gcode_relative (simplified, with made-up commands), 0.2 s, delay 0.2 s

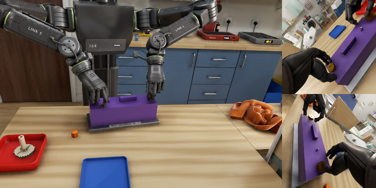R 484 -96 105, 0 -1 -100, 75 66 0, 25, tips 6 24 103, 20 62 106, 5 62 105, -8 34 56, -18 33 50. L 470 107 104, 0 0 -100, -96 29 0, 35, tips 12 -13 105, 20 -62 105, 5 -61 105, -8 -33 56, -18 -32 50. Base. Camera 1121 -181 481, -83 32 -47, 32 94 7

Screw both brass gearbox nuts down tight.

T1 G91 G1 X-6.1 Y-3.8 Z0.8 A0.0 B0.0 C0.0 S39.1
T1 M100 (thumb) 2.5 0.3 -0.4
T2 G91 G1 X-0.5 Y0.4 Z0.2 A0.0 B0.0 C0.0 S32.8
